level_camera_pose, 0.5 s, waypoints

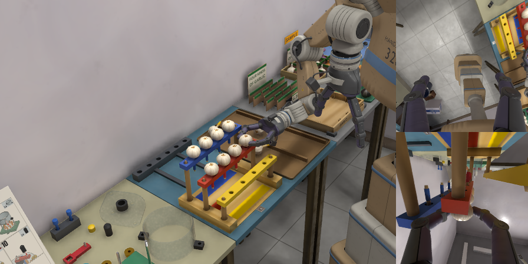R 91 824 1206, -78 0 -62, 62 0 -78, 34, tips 0 -26 146, 0 24 146. L 270 565 858, 0 100 0, -40 0 92, 126, tips 0 75 146, 0 -74 147. Base. Camera 994, -4 54 84, 100 8 0
R523706551422500438562500422034t500500500i500500500 L568641465500600500460500592126t500500500i500500500 B500500500

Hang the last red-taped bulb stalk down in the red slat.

R523708551422500438562500422019t500512497i500485495 L567641464500600500460500592126
